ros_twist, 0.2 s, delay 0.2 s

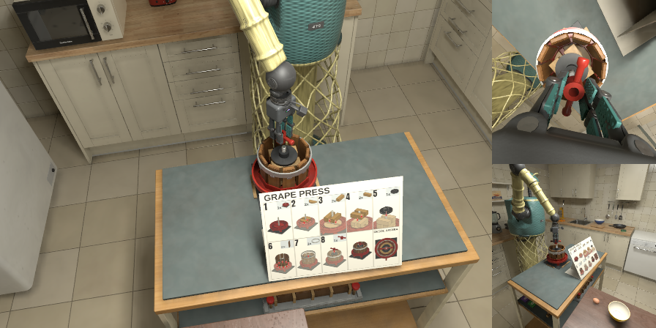R 587 -256 1136, -1 -1 -100, 49 -87 0, 32. Base. Camera 1508 -527 2110, -64 10 -76, 24 97 -8

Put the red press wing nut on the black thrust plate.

twist: {linear: {x: 0.001, y: 0.002, z: -0.050}, angular: {x: 0.00, y: 0.00, z: -0.03}}
gripper: {position: 0.021}
cmd_vel: {linear: {x: 0.000, y: 0.000}, angular: {z: 0.00}}
